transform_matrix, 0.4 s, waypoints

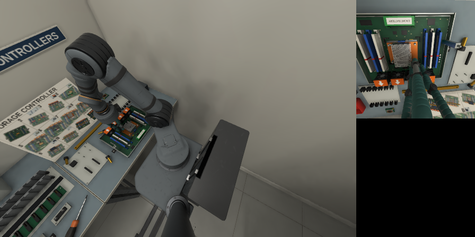R 460 -1 68, 0 0 -100, -66 75 0, 20. Base. Camera -26 110 751, 25 -44 -86, -87 -49 0
matrix: -0.750 -0.662 0.001 0.460 -0.662 0.750 0.002 -0.001 -0.002 0.001 -1.000 0.068; gripper: 0.020
base: 0.000 0.000 0.000

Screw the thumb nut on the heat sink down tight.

matrix: -0.431 -0.902 0.000 0.459 -0.902 0.431 0.002 -0.001 -0.002 0.001 -1.000 0.069; gripper: 0.035
